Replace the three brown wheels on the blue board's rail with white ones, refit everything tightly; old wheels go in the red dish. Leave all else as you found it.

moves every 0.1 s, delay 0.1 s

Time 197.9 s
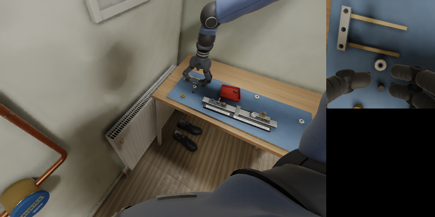C551 R548638407500600500593500463025t500476658i515523660m485523660e624488353

R501506499
R501512499500501501500
R501517500
R502517500
R501516500500500500500
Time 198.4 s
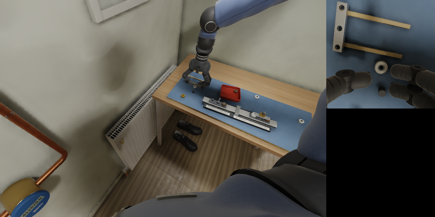C551 R548644407500600500593500462025t500476658i515523660m485523660e624491356

R501512499
R501507499
R501504499
hold
hold
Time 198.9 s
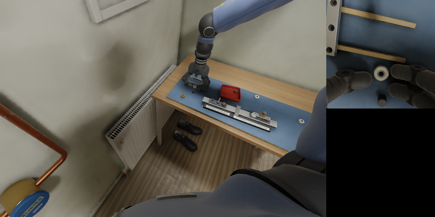C551 R548648407500600500593500462025t500476658i515523660m485523660e622493357

Rt500505500i500496500m500496500
Rt500506500i500495500m500495500
Ri500495500
Rt500503500i500495500m500495500
Rt500497500i500500499m500495500
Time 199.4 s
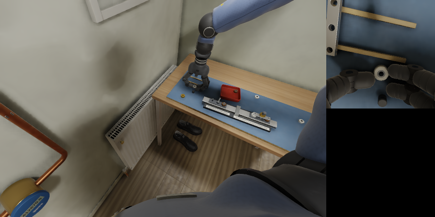C551 R548648407500600500593500462015t500481659i515519661m485518660e623493358

hold
Rt500498500i500501500m500495501
Rm500495500
Rm500495500
Rm500495500
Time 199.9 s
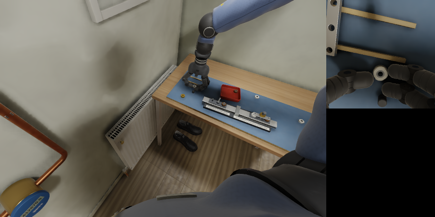C551 R548648407500600500593500462015t500478659i515520660m485510660e623493358

Rt500502500i500499500m500500499
Rt500504499i500497499m500499499
Rt500506498i500496499m500499499
Rm500498499
Ri500496498
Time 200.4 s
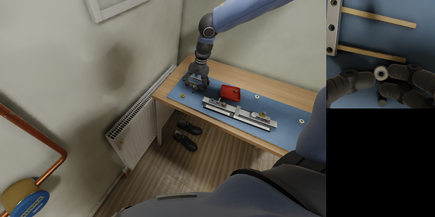C551 R548648407500600500593500462010t500481658i515519660m485508659e623493358

Rm500498499
Ri500495498
R502500499m500499500
R502499499
R501497499
